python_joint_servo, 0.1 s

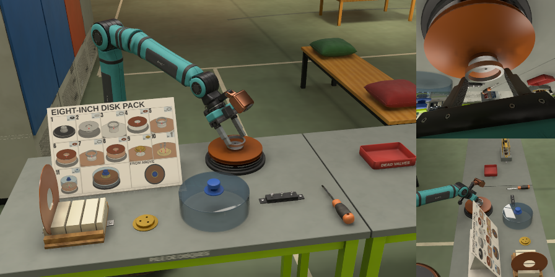R joints -60 -2 108 0 35 0, 412 608 91, 32 54 -78, -87 50 0, 75. Base. Camera 1765 792 814, -86 -18 -47, -19 98 -3
arm.servo_j([-1.048, -0.041, 1.893, -0.006, 0.610, 0.002])
arm.gripper.move(0.075)
base.move(0.000, 0.000, 0.000)

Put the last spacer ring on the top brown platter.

arm.servo_j([-1.047, -0.039, 1.899, -0.004, 0.602, 0.000])
arm.gripper.move(0.065)
